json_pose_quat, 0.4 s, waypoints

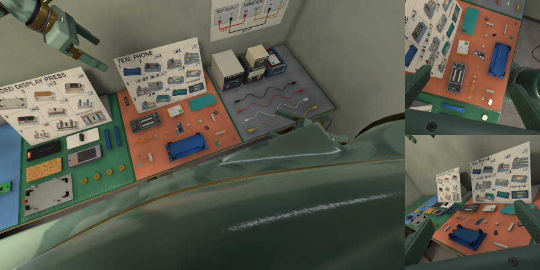R 270 -391 286, 74 67 -7, 65 -74 -20, 110. L 584 111 503, 2 -48 -88, -100 -7 1, 110. Base. Camera 68 -22 883, 38 -15 -91, -36 -93 0
{"right": {"position": [0.270, -0.391, 0.286], "rotation": [0.308, -0.705, -0.193, -0.608], "gripper": 0.110}, "left": {"position": [0.584, 0.111, 0.503], "rotation": [0.171, 0.708, -0.662, 0.177], "gripper": 0.110}, "base": [0.000, 0.000, 0.000]}

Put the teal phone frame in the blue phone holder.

{"right": {"position": [0.364, -0.311, 0.343], "rotation": [0.416, -0.680, -0.305, -0.521]}, "left": {"position": [0.586, 0.123, 0.502], "rotation": [0.149, 0.703, -0.677, 0.159]}}
